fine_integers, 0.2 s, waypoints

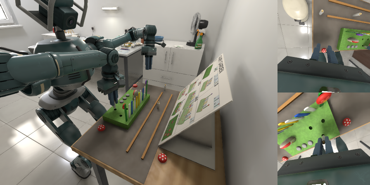R 362 -69 77, 0 0 -100, -25 -97 0, 11. L 396 261 132, 11 -26 -96, -13 -96 24, 24. Base. Camera 671 -448 432, -37 76 -54, 90 44 0
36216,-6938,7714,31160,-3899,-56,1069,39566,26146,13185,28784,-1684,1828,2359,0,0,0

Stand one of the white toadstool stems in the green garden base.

36272,-6666,7321,31189,-3906,-46,0,39567,26148,13185,28773,-1683,1829,2359,4,-4,0
